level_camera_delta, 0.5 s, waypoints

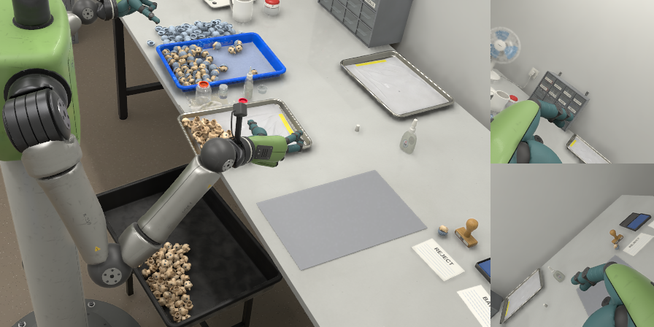R 146 902 1165, 14 29 95, 97 12 -19, 96, tips 15 -12 123, 24 105 124, 6 106 125, -10 39 71, -22 39 65. L -169 878 1686, 96 18 -20, -24 24 -94, 96, tips 15 12 123, 24 -105 124, 6 -106 125, -10 -40 66, -22 -39 60. Camera 1233, 5 65 75, 100 -8 0

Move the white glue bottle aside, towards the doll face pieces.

R500500500t500500500i500500500m500500500r500501495l501500494 L517518499507500515482t500488501i500514501m500513500r500500500l501500501
